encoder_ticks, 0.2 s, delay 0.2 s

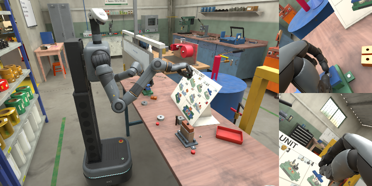R joints 11 22 2 126 -4 -63 24, 609 -338 1117, 63 -13 -77, 75 -16 64, 0, tips 16 41 123, 24 52 125, 6 50 124, -13 41 61. L joints 2 13 -48 125 -21 -96 54, 433 51 890, 0 0 -100, -99 -14 0, 1, tips 17 -32 108, 25 -55 109, 6 -45 65, -13 -42 58. Torso joints 674. Base. Camera 147 -1239 1485, 14 89 -44, 98 -17 -3
2169,2293,2069,3482,2002,1327,2325,0,16,41,123,24,52,125,6,50,124,-13,41,61,2075,2199,1500,3468,1809,961,2659,1,17,-32,108,25,-55,109,6,-45,65,-13,-42,58,674,0,0,2048

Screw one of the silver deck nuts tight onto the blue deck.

2169,2293,2068,3482,2002,1326,2325,0,17,44,122,24,50,124,6,49,124,-13,42,61,2070,2208,1500,3474,1818,974,2649,0,19,-39,105,25,-49,105,6,-45,65,-13,-41,59,674,0,0,2048
